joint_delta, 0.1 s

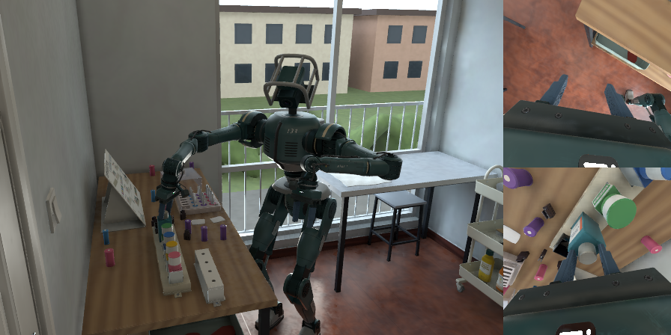R joints 88 14 -94 43 -101 88 -77, 641 -196 146, 7 -21 -97, 95 30 1, 41. L joints 85 71 -81 117 78 -87 27, 444 324 198, 25 5 -97, -31 -94 -13, 70. Torso joints 366. Base. Camera 1618 1010 853, -75 -58 -32, -62 79 1

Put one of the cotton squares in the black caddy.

R508503502507502508501500 L500500500501500500500500 B500500500
